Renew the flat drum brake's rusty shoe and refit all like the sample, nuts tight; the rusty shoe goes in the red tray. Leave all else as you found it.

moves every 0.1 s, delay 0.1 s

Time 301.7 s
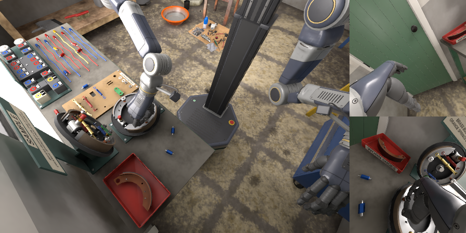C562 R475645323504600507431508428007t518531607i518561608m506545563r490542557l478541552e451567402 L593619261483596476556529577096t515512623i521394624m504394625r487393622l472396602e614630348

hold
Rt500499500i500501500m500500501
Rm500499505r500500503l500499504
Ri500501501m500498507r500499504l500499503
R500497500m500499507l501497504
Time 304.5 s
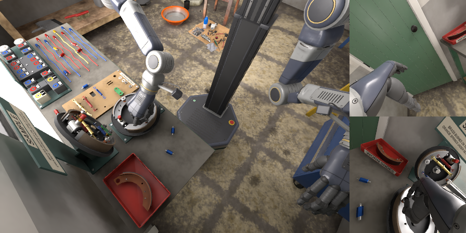C562 R475643322500600500430500428000t518537605i519555607m506543572r490540565l479539558e451568404 L593619261483596476556529577096t515512623i521394624m504394625r487393622l472396602e614630348

R501505501r500500501l500500501
R500507501t500499502i499502502
R500509501500500500500t500500501i499500501
R500510501t501502500i500498500m500500497r500501498l500501498
R500512501r500500497l501500497
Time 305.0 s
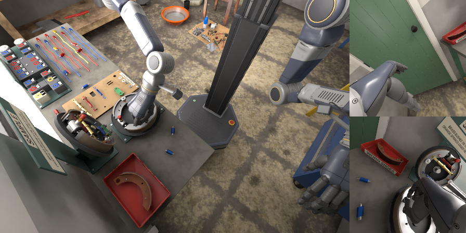C562 R475644322500600499431499428000t517537604i519556606m506543574r490540566l479539559e451569404 L593619262483595476556530577096t515512623i521394624m504394625r487393622l472396602e614630348

R500514501m500500497l501500497e501503497
R500515502t501503501m500500497r500500497l501501498
R500515502m500500497r500500497l501500498
Rm500500497l500500498
Rm500500497r500500497l500500498
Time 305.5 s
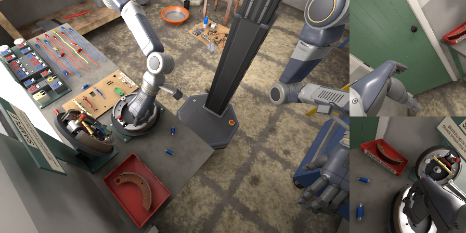C562 R475644322500600498431499428000t517537603i519556605m507544569r490540562l479540556e451569404 L593619262482595476556530577096t515512623i521394624m504394625r487393622l472396602e614630348

R500515501
Rm500500497r500501498l500501498
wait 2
R500504501t501502502
R499493502t501500503i500501503m500500504r500500502l500500502
R494479504t500497502i499504502m500499507r500499504l500499503
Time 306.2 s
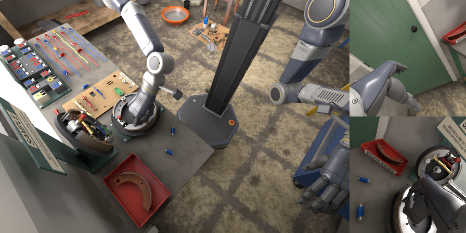C562 R475644322500600499431499428000t517537604i519556605m507544565r491541558l479541553e451568404 L593619262483596476556530577096t515512623i521394624m504394625r487393622l472396602e614630348

R487467507t500496501m500500509l501498504e494478514
R476469514498500502500i499504501l501498503e493477524
R463479519496500504500m500500502r500500502l501499503e493482535
R455489522494500506500m500501501r500500502l500500502e495489541
R454496523493500506500
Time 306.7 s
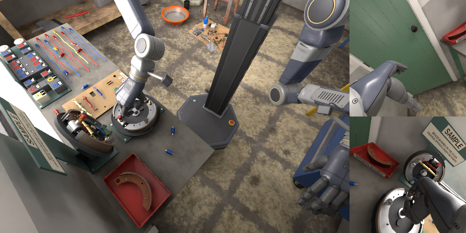C562 R464632327497600497430496428004t517533606i518561608m507543574r491540563l479538557e447559414 L593619262483596476556530577096t515512623i521394624m504394625r487393622l472396602e614630348

R454499522494500506500r499500502l500500501
R454500522495500506500l500500501e502499538
R454500522495500506500e504499535 Le500500500
R455499522494500505500r500500501e506501533
R455500522494500505500e507505531 Le500499500
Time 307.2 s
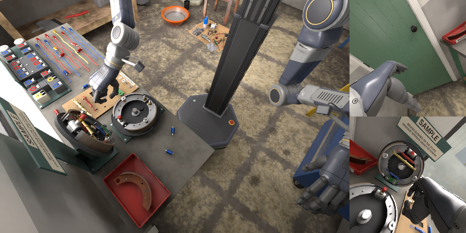C562 R438631338486598486432481429004t517533606i518561608m507544574r490540565l479539559e447558437 L593619262483596476556529577096t515512623i521394624m504394625r487393622l472396602e614631347

R454502522494500506500e508509528
R455506522493500507500
R458512521493500507500
R464521517495500505500
R472528513
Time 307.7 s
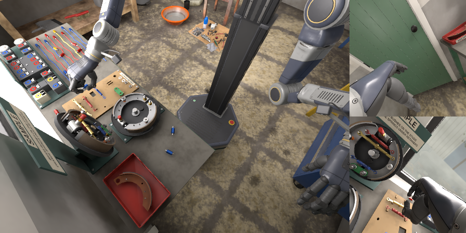C562 R412634349476594475435465432004t517533606i518561608m507544574r490540566l479539559e452566452 L593619262483596476556530577096t515512623i521394624m504394625r487393622l472396602e614630348

R483530508
R492527505
R497520502
R500513501
R501506501
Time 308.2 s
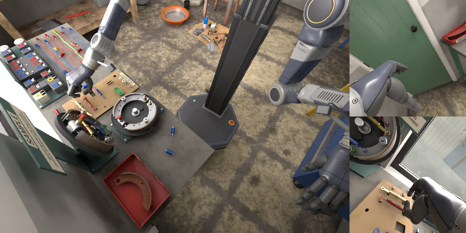C562 R403648353475593473436463433004t517533606i518561608m507544574r490540566l479539559e456580453 L593619262483596476556529577096t515512623i521394624m504394625r487393622l472396602e614630348

R501502501
hold
hold
hold
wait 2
R501508500500501500500e501507496
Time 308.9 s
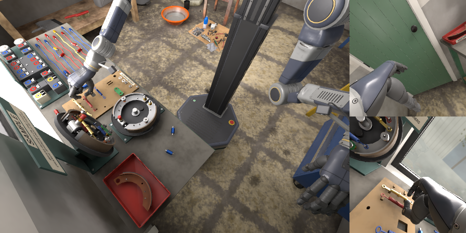C562 R403650353474593473436463433004t517533606i518561608m507544574r490540566l479539559e456582453 L593619262483596476556529577096t515512623i521394624m504394625r487393622l472396602e614630348

R501517499500502500500e504516494
R502517499500502500500
R501512500
R501508500500501500500
R501506500
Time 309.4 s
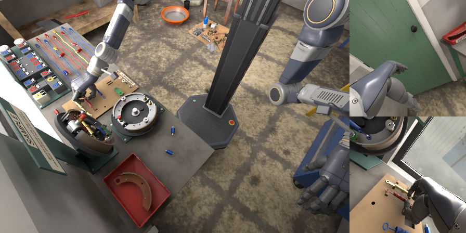C562 R403657352474593474434463435004t517533606i518561608m507544574r490540566l479539559e458588451 L593619262483596476556529577096t515512623i521394624m504394625r487393622l472396602e614630348

hold
hold
hold
R501500501t500505500i501495500
hold
Ri501495500
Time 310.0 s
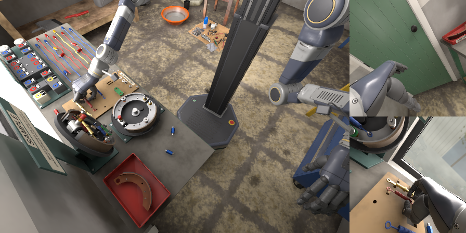C562 R403659352474593474434463435001t517535606i518559608m507544574r490540566l479539559e459590451 L593619262483596476556529577096t515512623i521394624m504394625r487393622l472396602e614630348

Rt500497500i500499499
R501499500t500500499i500497498m500500499r500501499
Rt501504497i501494496m500500497r500500497l501501498
Rt501507496i501494496
Ri501494497m500500497r500500497l501500497
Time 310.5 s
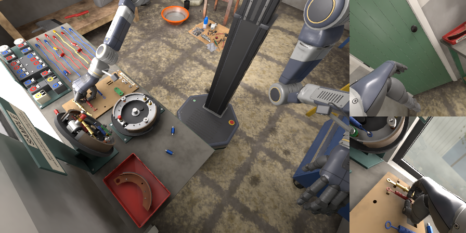C562 R403659352474593474434463435000t517536606i519556607m507544572r490540564l479539558e459590451 L593619262483596476556529577096t515512623i521394624m504394625r487393622l472396602e614630348

Rt501508497i501493497m500500497r500500497l500500497
Rm500500497r500500497
R501497501m500500497r500500497l500500498
R501494501t501507496m500500497r500501497l500501498
R501490501
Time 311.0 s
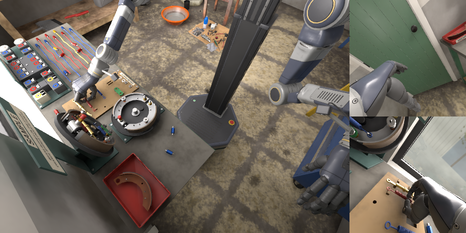C562 R403658352474593474434463435000t518536606i519556608m507544568r490540560l479539554e459590451 L593619262483596476556529577096t515512623i521394624m504394625r487393622l472396602e614630348

R501486500m500500497r500501498l500501498
R501479500
R502472499m500500497r500501498l500501498
R507466498e490470503
R514461494e490467501
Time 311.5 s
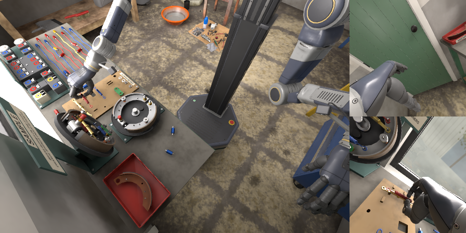C562 R404647352474593474434463435000t518536606i519556608m507544564r490541557l478541552e456582452 L593619262483596476556529577096t515512623i521394624m504394625r487393622l472396602e614630348

R523462489m500501499r499501499e492472499
R533468484500499500500e494482495
R541478480e496496493
R545488478500499500500e496506486
R546495477e496513481
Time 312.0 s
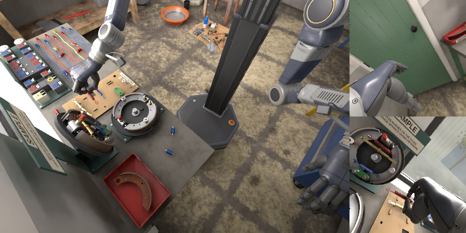C562 R420631344474593474434463434000t518536606i519556608m507545563r490542556l478541551e453571452 L593619262483596476556529577096t515512623i521394624m504394625r487393622l472396602e614630348

R546499477500499500500e496515477
R545501477e497517474
R543502479500499500500e498517473
R537506482e500518475
R529511486e502518479
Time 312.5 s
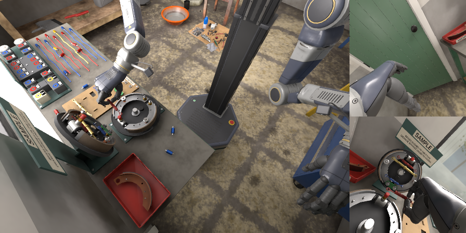C562 R444632332474593474435463433000t518536606i519556608m507545563r490542556l478541551e451579440 L593619262483596476556529577096t515512623i521394624m504394625r487393622l472396602e614630348

R519513492e503514485
R509513497e503510492
R504509499
hold
R501501501
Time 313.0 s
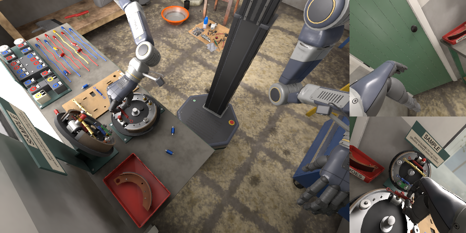C562 R451638329474593474435463433000t518536606i519556608m507545563r490542556l478541551e453586433 L593619262483596476556529577096t515512623i521394624m504394625r487393622l472396602e614630348

R500500501
hold
hold
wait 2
R500508501497499498500
R500517502495498497500
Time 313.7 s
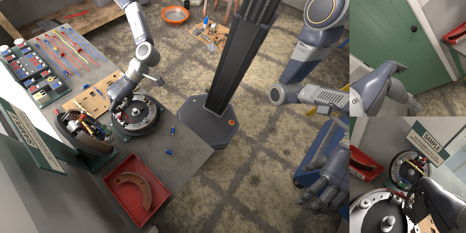C562 R451638328475593473435463433000t518536606i519556608m507545563r490542556l478541551e453586433 L593619262483596476556529577096t515512623i521394624m504394625r487393622l472396602e614630348

R501517502495498497500
R501511502497499498500
R501506501
R501504500e500501499
R501503500e499499499
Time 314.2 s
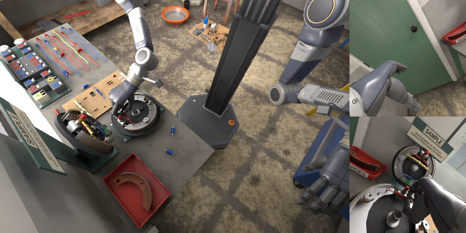C562 R451645329479592467435462434000t518536606i519556608m507545563r490542556l478541551e456591437 L593619262483596476556529577096t515512623i521394624m504394625r487393622l472396602e614630348

R500503501
R501503501
R501503501
R500504501
R500504501
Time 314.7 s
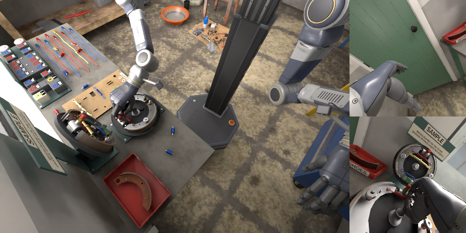C562 R451647329479592467435462434000t518536606i519556608m507545563r490542556l478541551e456592437 L593619262483596476556529577096t515512623i521394624m504394625r487393622l472396602e614630348

hold
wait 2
Rt500504498i501496498
Rt500501500i500499500
Rt500498500i500502500
Rt500497500i499503500
